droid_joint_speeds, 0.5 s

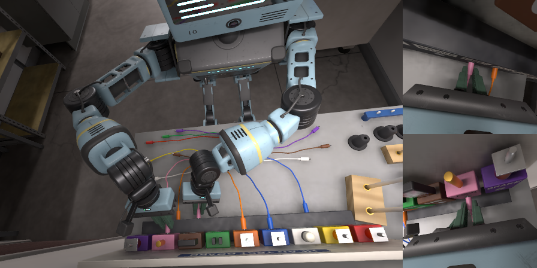R joints 143 40 -92 85 -93 74 -132, 679 -225 165, 50 13 -85, 1 -99 -14, 12. L joints 134 -9 -97 59 -102 64 -103, 645 -153 47, 48 -23 -85, -1 -97 25, 12. Torso joints 275. Base. Camera 676 -50 734, -41 -10 -91, 5 99 -14

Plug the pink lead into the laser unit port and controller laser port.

[0.00, -0.01, 0.01, -0.01, 0.00, 0.00, -0.01, 1.00, 0.00, 0.00, 0.00, 0.00, 0.00, 0.00, 0.00, 1.00, 0.000, 0.000, 0.000, 0.000]
